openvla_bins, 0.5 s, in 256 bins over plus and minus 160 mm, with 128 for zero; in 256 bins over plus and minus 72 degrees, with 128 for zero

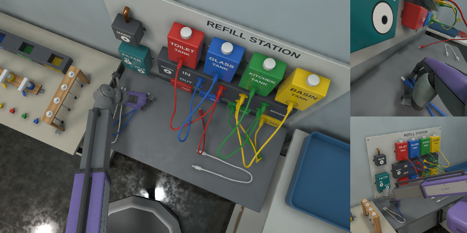R -145 -94 1322, 11 -11 99, 97 25 -8, 7, tips 18 29 104, 18 67 105, 6 36 86, -9 31 78, -18 32 70. Base. Camera 2017, -1 -25 -97

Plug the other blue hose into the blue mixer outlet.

119 132 147 127 127 127 21 128 128 128 128 128 128 128 128 128 128 128 128 128 128 128 128 128 128
